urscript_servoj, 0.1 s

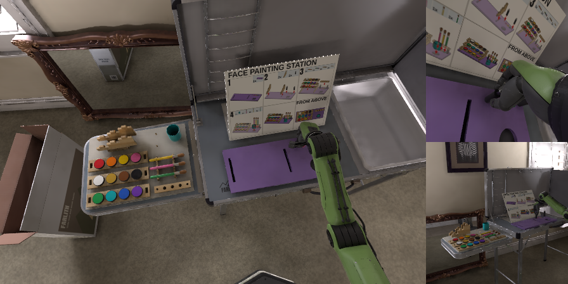R joints 50 23 70 -88 25, 669 -408 855, 0 0 -100, 78 -63 0, 12, tips 13 27 124, 17 65 125, 6 45 69, -10 42 61. Torso joints 564. Base. Camera 480 49 1691, 37 -17 -91, -46 -89 -2
servoj([0.8663, 0.4096, 1.2286, -1.5418, 0.4419])
rq_move(222)
set_thumb([0.013, 0.027, 0.124])
set_index([0.017, 0.065, 0.125])
set_middle([0.006, 0.045, 0.069])
set_ring([-0.010, 0.042, 0.061])
set_torso([0.564])
set_base([0.000, 0.000, 0.0000])

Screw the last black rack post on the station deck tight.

rq_move(243)
set_thumb([0.001, 0.034, 0.124])
set_index([0.029, 0.059, 0.125])
set_base([0.000, 0.000, -0.0003])
